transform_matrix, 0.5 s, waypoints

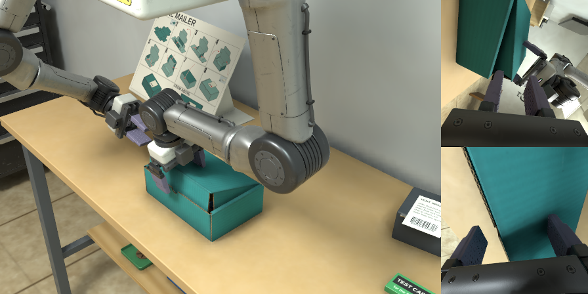R 88 34 105, 21 1 -98, 98 5 21, 94. L 96 191 132, 13 -95 -29, 20 -26 95, 34. Base. Camera -448 -766 773, 53 66 -53, 77 -63 0
right matrix: -0.050 0.976 0.214 0.088 0.999 0.048 0.014 0.034 0.004 0.214 -0.977 0.105; gripper: 0.094
left matrix: 0.971 0.199 0.132 0.096 0.182 -0.260 -0.949 0.191 -0.154 0.945 -0.288 0.132; gripper: 0.034
base: 0.000 0.000 0.000

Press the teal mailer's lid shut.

right matrix: -0.047 0.977 0.208 0.084 0.999 0.046 0.012 0.033 0.003 0.208 -0.978 0.082
left matrix: 0.965 -0.224 -0.137 0.103 -0.237 -0.518 -0.822 0.199 0.113 0.826 -0.553 0.140; gripper: 0.031
